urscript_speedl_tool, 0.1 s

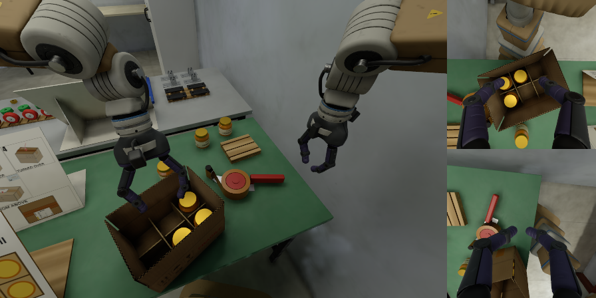R 227 372 304, 3 100 -4, 39 -5 -92, 14, tips 0 -16 146, 0 15 147. L -127 345 186, 17 90 -39, -91 0 -41, 60, tips 0 38 146, 0 -38 147. Base. Camera 627, 0 72 69, 100 0 0

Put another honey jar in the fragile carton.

speedl(in_tool([-0.004, -0.003, -0.001, 0.00, 0.00, 0.00]), a=5) # right
rq_move(226) # right
set_thumb([0.000, 0.000, 0.000]) # right
set_index([0.000, 0.000, 0.000]) # right
speedl(in_tool([-0.005, 0.003, -0.001, 0.00, 0.00, 0.00]), a=5) # left
rq_move(133) # left
set_thumb([0.000, 0.000, 0.000]) # left
set_index([0.000, 0.000, 0.000]) # left
set_base([0.000, -0.015, 0.22])
